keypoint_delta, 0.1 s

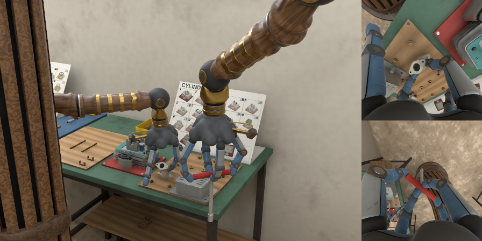R 86 569 1050, 0 100 0, -96 0 -28, 103, tips 0 -61 178, 14 0 178, 0 61 178, -13 0 178. L -64 759 1463, 5 99 9, -87 0 49, 21, tips 0 19 178, 130 0 171, 0 -21 178, -133 0 169. Base. Camera 807, 0 36 93, 100 0 0

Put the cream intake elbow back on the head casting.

R500500500486499496514499504t499530491i466500474m501459486r534500475 L500489500512501493487501507t500488493i501500499m500518490r503500501 B500500500
